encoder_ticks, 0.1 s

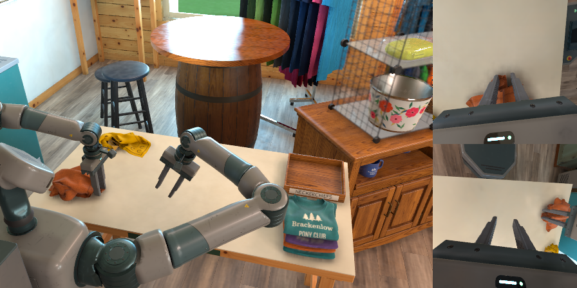R joints 99 54 -85 115 -68 77 -110, 529 -183 110, -1 42 -91, 16 90 42, 46. L joints 111 28 -113 108 -76 73 -15, 562 108 17, 0 0 -100, -100 -1 0, 34. Torso joints 527. Base. Camera -510 -613 1045, 81 19 -55, 24 -97 2
3176,2667,1082,3360,1277,2923,800,46,3309,2365,765,3279,1184,2875,1881,34,527,0,0,2048

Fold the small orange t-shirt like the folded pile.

3176,2667,1082,3359,1278,2923,800,46,3307,2364,764,3280,1182,2873,1882,34,527,0,0,2048
